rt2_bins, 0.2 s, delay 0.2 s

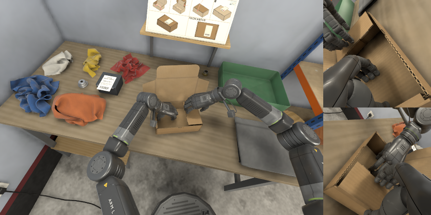R 588 -63 93, 20 -1 -98, 3 100 0, 61, tips 15 9 125, 22 85 126, 4 85 125, -12 85 122, -27 87 109. L 600 83 19, 13 1 -99, 2 100 1, 57, tips 15 -11 125, 21 -83 125, 4 -83 125, -12 -83 121, -28 -85 109. Base. Camera 211 214 734, 54 -14 -83, -16 -99 6

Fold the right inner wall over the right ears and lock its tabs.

0 129 127 124 125 125 128 93 128 128 128 127 128 127 128 128 128 128 128 128 128 128 128 128 128 128 128 128 128 94 128 128 128 127 128 128 128 128 128 128 128 128 128 128 128 128 128 128
